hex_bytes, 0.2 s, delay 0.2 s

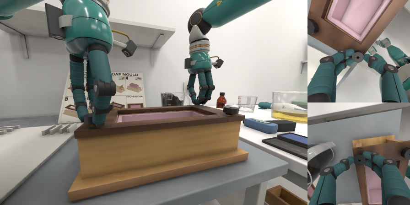R 150 41 352, 4 100 2, 17 1 -98, 21, tips 0 -19 145, 12 17 146, -12 20 147. L -95 41 161, -1 100 1, 72 1 -70, 21, tips 0 20 145, 12 -19 146, -12 -19 146. Base. Head 7 9. Camera 173, 0 15 99, 100 0 0

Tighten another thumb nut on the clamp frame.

8157FD8047E77F1D83F468008147F48008008008007F27F17F380280C808802D83F378007E57F6800800800800800800800800800800800
